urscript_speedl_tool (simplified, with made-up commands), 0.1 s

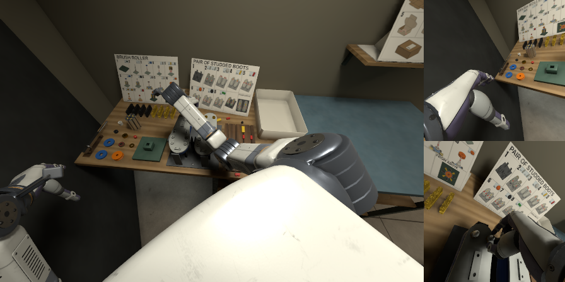R -124 538 574, 1 100 -1, 35 0 94, 11, tips 16 28 124, 15 66 126, 7 43 71, -10 40 63, -22 40 55. L -437 419 146, -4 98 20, 69 18 -70, 96, tips 15 12 123, 21 -106 124, 4 -106 125, -13 -107 122, -28 -104 102. Base. Head -40 54. Camera 672, 0 81 58, 100 0 0

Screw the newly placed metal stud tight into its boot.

right: speedl(in_tool([0.001, 0.000, -0.003, -0.02, 0.07, -1.89]), a=5)
right: rq_move(226)
right: set_thumb([0.000, 0.000, 0.000])
right: set_index([0.000, 0.000, 0.000])
right: set_middle([0.000, 0.000, 0.000])
right: set_ring([0.000, -0.001, 0.016])
right: set_little([0.000, 0.000, 0.000])
left: speedl(in_tool([0.000, 0.000, 0.000, 0.00, 0.00, 0.00]), a=5)
left: rq_move(0)
left: set_thumb([0.000, 0.000, 0.000])
left: set_index([0.000, 0.000, 0.000])
left: set_middle([0.000, 0.000, 0.000])
left: set_ring([0.000, 0.000, 0.000])
left: set_little([0.000, 0.000, 0.000])
set_base([0.000, 0.000, 0.00])
set_head([0.00, 0.00])
